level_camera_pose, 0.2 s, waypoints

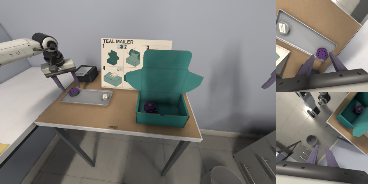R 420 201 245, 0 100 0, -40 0 91, 30. L -387 380 472, -10 98 15, -83 0 -56, 67. Head 10 41. Camera 437, 0 66 75, 100 0 0
R605550311500600500460500591030 L403595368490598515417500444067 E500500

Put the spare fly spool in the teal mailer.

L403597368490598515417500444081
